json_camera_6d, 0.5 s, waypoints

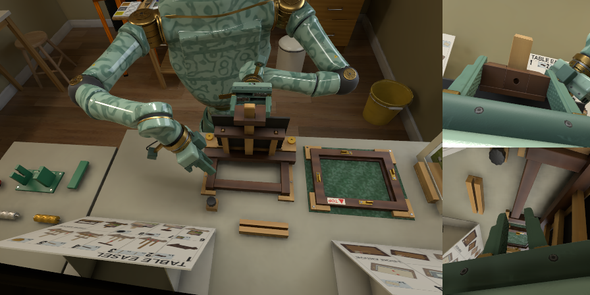R -33 52 664, 53 53 66, -26 -64 73, 24. L 75 -93 624, -14 66 -74, -99 -6 13, 79. Base. Camera 1584, -8 -58 -81
{"right": {"position": [-0.033, 0.052, 0.664], "rotation": [-0.806, 0.559, 0.197, -0.264, -0.636, 0.725], "gripper": 0.024}, "left": {"position": [0.075, -0.093, 0.624], "rotation": [-0.046, -0.747, -0.663, -0.990, -0.055, 0.132], "gripper": 0.079}, "base": [0.000, 0.000, 0.000]}

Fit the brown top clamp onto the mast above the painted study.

{"right": {"position": [-0.033, 0.052, 0.664], "rotation": [-0.806, 0.558, 0.197, -0.264, -0.636, 0.725], "gripper": 0.024}, "left": {"position": [0.075, -0.092, 0.628], "rotation": [-0.047, -0.748, -0.662, -0.990, -0.055, 0.132], "gripper": 0.069}, "base": [0.000, 0.000, 0.000]}
